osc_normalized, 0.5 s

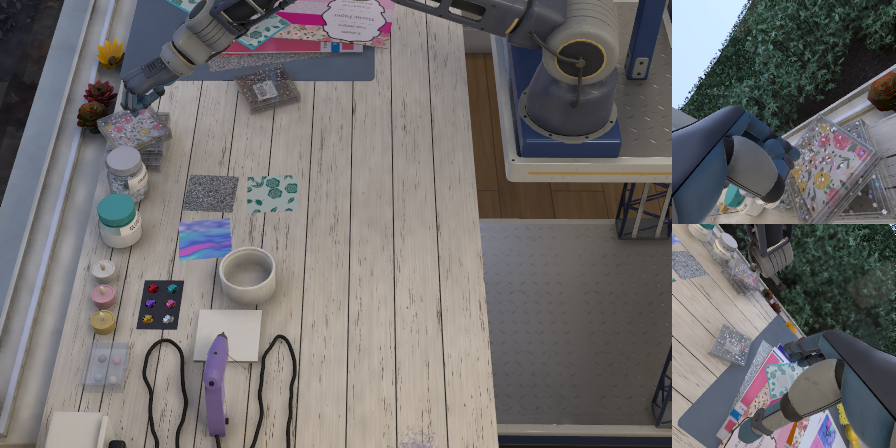R 569 -134 267, 0 0 -100, 100 0 0, 81, tips 13 -10 103, 18 89 104, 3 90 105, -11 90 102. L 942 65 93, 26 13 -96, -86 -42 -29, 0, tips 17 -37 67, 14 -40 104, 5 -37 63, -8 -34 55. Camera 535 1540 1416, 3 -67 -74, -100 -2 -2

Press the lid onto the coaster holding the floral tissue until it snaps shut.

[0.000, -0.001, 0.000, 0.000, 0.000, 0.000, -1.00, 0.000, 0.000, 0.000, 0.000, 0.000, 0.000, 0.000, 0.000, 0.000, 0.000, 0.000, 0.000, -0.027, -0.001, 0.064, -0.054, 0.102, -0.005, 1.00, 0.000, 0.000, 0.000, 0.000, 0.000, 0.000, 0.000, 0.000, 0.000, 0.000, 0.000, 0.000]
